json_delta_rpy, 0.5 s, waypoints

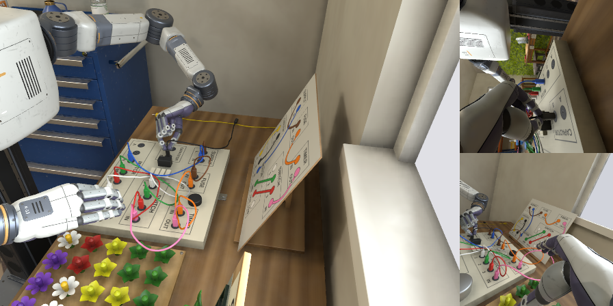R 462 -208 188, 4 56 -82, 67 60 44, 96, tips 15 -12 123, 21 106 124, 4 106 125, -13 107 122, -28 104 102. L 412 181 66, 25 -69 -68, 86 49 -17, 0, tips 12 -42 122, 17 -57 125, 6 -45 64, -10 -42 56, -22 -41 51. Base. Camera 850 -546 661, -26 76 -60, 94 34 2

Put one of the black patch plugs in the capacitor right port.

{"right": {"position": {"x": 1.2, "y": 0.7, "z": -0.2}, "rotation": {"roll": 0.0, "pitch": 0.1, "yaw": 0.0}, "thumb": {"thumb_x": 0.0, "thumb_y": 0.1, "thumb_z": 0.0}, "index": {"index_x": 0.0, "index_y": -0.1, "index_z": 0.0}, "ring": {"ring_x": 0.0, "ring_y": -0.1, "ring_z": 0.0}}, "left": {"position": {"x": -0.7, "y": 2.6, "z": 4.5}, "rotation": {"roll": 0.9, "pitch": 0.3, "yaw": 0.0}, "grip": 0.10, "thumb": {"thumb_x": 3.1, "thumb_y": 14.6, "thumb_z": 2.3}, "index": {"index_x": -1.9, "index_y": -9.5, "index_z": 0.8}, "middle": {"middle_x": 0.0, "middle_y": 2.3, "middle_z": 8.6}, "ring": {"ring_x": -0.2, "ring_y": 1.8, "ring_z": 8.0}, "little": {"little_x": 1.0, "little_y": 2.0, "little_z": 7.0}}, "base": {"forward": 0.0, "left": -0.1, "turn_left": 0.0}}
